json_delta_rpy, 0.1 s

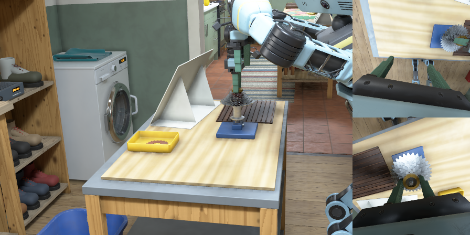R 501 -16 196, -1 1 -100, 4 100 1, 42. L 450 199 330, -1 0 -100, -17 -99 0, 89. Base. Camera 250 1713 640, 27 -91 -30, -96 -26 -5

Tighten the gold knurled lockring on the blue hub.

{"right": {"position": {"x": 0.0, "y": 0.1, "z": 0.0}, "rotation": {"roll": -0.4, "pitch": 0.1, "yaw": -11.7}, "grip": 0.29}}
